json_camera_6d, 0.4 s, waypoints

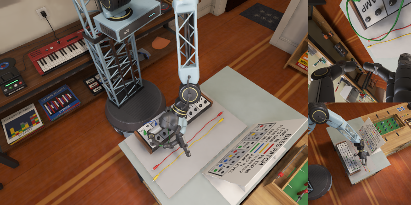R 28 190 829, -38 84 39, 91 26 33, 18, tips 0 -22 158, 30 117 164, 0 19 160, -30 124 157. Base. Camera 1787, -6 -57 -82
{"arm": {"position": [0.028, 0.190, 0.829], "rotation": [-0.174, -0.479, 0.860, 0.908, 0.259, 0.328], "gripper": 0.018, "thumb": [0.000, -0.022, 0.158], "index": [0.030, 0.117, 0.164], "middle": [0.000, 0.019, 0.160], "ring": [-0.030, 0.124, 0.157]}, "base": [0.000, 0.000, 0.000]}

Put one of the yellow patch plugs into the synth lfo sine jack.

{"arm": {"position": [0.030, 0.233, 0.838], "rotation": [0.253, -0.325, 0.911, 0.882, 0.464, -0.080], "gripper": 0.018, "thumb": [0.000, -0.021, 0.158], "index": [0.030, 0.122, 0.159], "middle": [0.000, 0.020, 0.160], "ring": [-0.030, 0.125, 0.157]}, "base": [0.000, 0.000, 0.000]}
